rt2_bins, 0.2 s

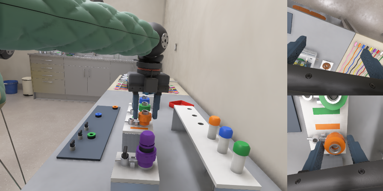R 782 -310 149, -1 0 -100, 100 7 -1, 47. L 557 416 368, 0 0 -100, 0 100 0, 110. Base. Camera 701 -783 335, 15 95 -26, 99 -13 7

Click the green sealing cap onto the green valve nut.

0 128 128 132 128 128 135 133 128 128 128 128 128 128 0 128 128 128
